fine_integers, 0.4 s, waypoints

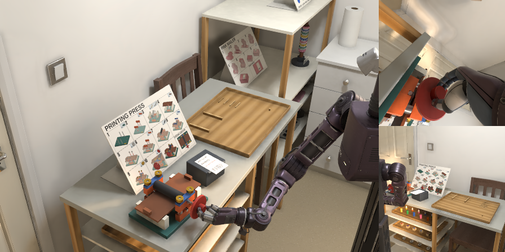R 583 64 84, 82 -57 4, 54 80 25, 24, tips 13 20 104, 20 57 105, 5 57 105, -9 36 47, -18 35 43. Base. Camera 578 1159 1153, 4 -83 -55, -100 -5 0
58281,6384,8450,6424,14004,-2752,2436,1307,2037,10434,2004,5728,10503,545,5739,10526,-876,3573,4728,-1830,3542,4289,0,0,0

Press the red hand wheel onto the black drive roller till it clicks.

58983,5759,8495,6411,13831,-2823,995,1559,4933,9337,1792,4243,10011,485,4357,9994,-892,3586,4701,-1797,3547,4297,1,1,2
